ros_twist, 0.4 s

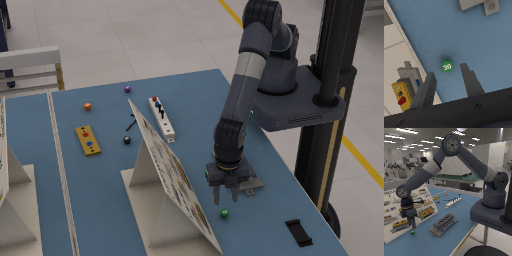R 402 450 868, -1 -1 -100, -100 7 1, 42. Base. Camera 830 1494 1910, -24 -78 -58, -96 29 1

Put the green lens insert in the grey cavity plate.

twist: {linear: {x: 0.006, y: 0.007, z: -0.041}, angular: {x: 0.00, y: 0.00, z: 0.00}}
gripper: {position: 0.042}
cmd_vel: {linear: {x: 0.000, y: 0.000}, angular: {z: 0.000}}
